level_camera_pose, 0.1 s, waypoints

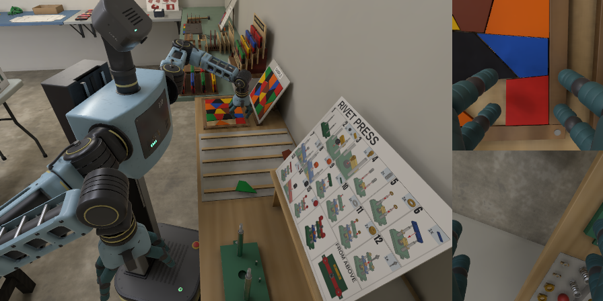R -182 517 255, -1 100 0, 87 1 50, 112, tips 19 -66 131, 19 66 131, -19 66 131, -19 -66 131. L 71 708 1171, -1 97 24, 100 0 7, 52, tips 19 34 131, 19 -34 131, -19 -34 131, -19 34 131. Base. Camera 747, 0 63 78, 100 0 0
R454629314499600500587501550112t500500500i500500500m500500500r500500500 L518677543499597524600500507052t500500500i500500500m500500500r500500500 B500500500

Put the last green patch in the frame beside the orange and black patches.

R454629314500600500586500550112 L521674524504597524599500486061t500503500i500495500m500495500r500505500
